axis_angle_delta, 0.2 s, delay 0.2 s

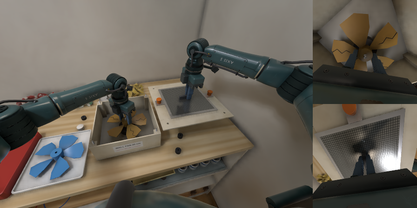R 534 -266 187, 0 0 -100, -100 -1 0, 9. L 550 37 79, 1 0 -100, -70 -71 0, 42. Base. Camera 112 -19 533, 74 -17 -65, -22 -98 0

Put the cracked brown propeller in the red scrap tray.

right position: 0.0 0.0 0.2; rotation: 0.68 -0.72 -0.14 0.1; gripper: 0.0
left position: 0.0 0.0 0.0; rotation: 0.73 0.61 0.30 0.2; gripper: 3.0
base: 0.0 0.0 0.0
